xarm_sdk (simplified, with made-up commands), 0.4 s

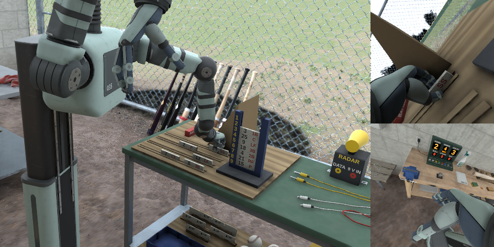R 398 -425 601, 48 -6 -88, -70 -63 -33, 81, tips 13 -10 103, 18 89 104, 3 90 105, -11 90 102. L 394 540 30, 8 29 -95, -36 -88 -30, 17, tips 13 -24 104, 17 -54 105, 3 -54 105, -10 -54 102. Base. Camera 599 -1021 766, -22 90 -37, 96 26 7
right.set_servo_cartesian([398.2, -424.9, 600.7, -159.1, -20.1, -55.2])
right.set_gripper_position(850)
right.move_thumb(12.5, -10.3, 103.3)
right.move_index(17.8, 89.0, 104.3)
right.move_middle(3.3, 89.6, 105.3)
right.move_ring(-10.6, 89.9, 102.2)
left.set_servo_cartesian([393.6, 539.9, 30.1, -162.5, 2.1, -21.3])
left.set_gripper_position(181)
left.move_thumb(12.6, -24.5, 104.2)
left.move_index(17.4, -54.2, 105.0)
left.move_middle(3.0, -54.2, 105.3)
left.move_ring(-10.3, -54.3, 101.9)
base.move(0.0, 0.0, 0.0)

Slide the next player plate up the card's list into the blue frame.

right.set_servo_cartesian([398.0, -425.2, 600.7, -159.1, -20.1, -55.3])
left.set_servo_cartesian([394.6, 541.7, 30.4, -162.5, 2.1, -21.3])
left.set_gripper_position(60)
left.move_thumb(12.5, -27.6, 104.4)
left.move_index(17.4, -47.6, 105.0)
left.move_middle(3.0, -45.8, 105.3)
left.move_ring(-10.3, -47.7, 101.9)
base.move(0.0, -0.1, 0.0)
